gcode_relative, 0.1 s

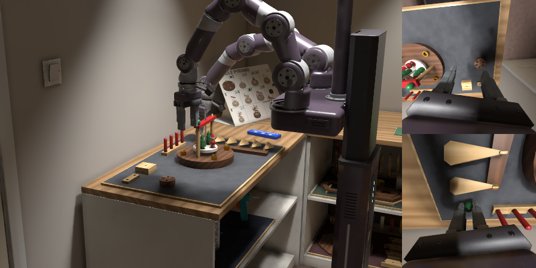R 605 -258 66, 18 3 -98, -17 98 -1, 19. L 420 219 230, 1 0 -100, 26 97 0, 57. Base. Camera -409 1840 728, 42 -87 -28, -90 -43 0

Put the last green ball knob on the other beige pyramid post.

T1 G91 G1 X-11.3 Y14.3 Z18.1 A0.1 B0.1 C0.7 S0.0
